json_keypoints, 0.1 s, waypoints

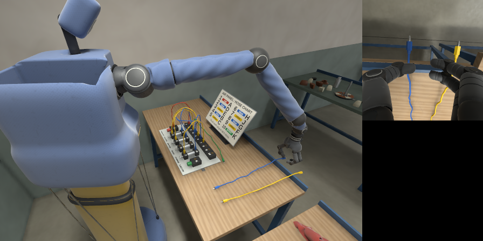R 110 -1134 925, -1 0 -100, -93 -36 1, 30, tips 0 -27 159, 15 26 160, -15 26 160. Base. Camera -722 -425 1847, 82 -1 -57, -3 -100 -2
{"arm": {"points": [110.6, -1134.1, 1045.0, 133.0, -1125.1, 924.8, 86.1, -1143.1, 925.2], "thumb": [0.0, -27.0, 158.9], "index": [15.2, 25.6, 160.2], "middle": [-15.2, 25.8, 159.9]}, "base": [0.0, 0.0, 0.000]}

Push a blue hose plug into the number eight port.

{"arm": {"points": [124.3, -1140.3, 1045.8, 146.7, -1131.3, 925.7, 99.9, -1149.2, 926.0], "thumb": [0.0, -26.9, 158.9], "index": [15.2, 25.5, 160.1], "middle": [-15.2, 25.9, 159.8]}, "base": [0.1, -0.3, 0.000]}
